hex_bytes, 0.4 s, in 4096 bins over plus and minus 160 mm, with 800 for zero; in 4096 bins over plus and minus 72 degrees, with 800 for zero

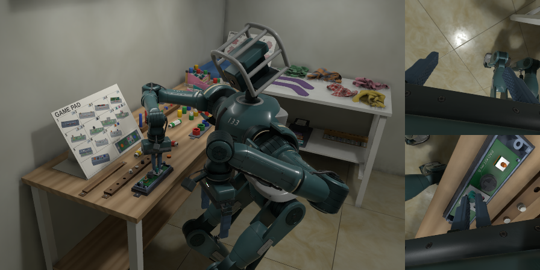R -151 774 1261, 0 100 1, -94 1 -35, 11. L 57 601 740, 0 100 0, -37 0 93, 110. Base. Camera 838, 2 44 90, 100 -5 0

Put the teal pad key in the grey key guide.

80480586B800800800F0F800800800800800800000800800800
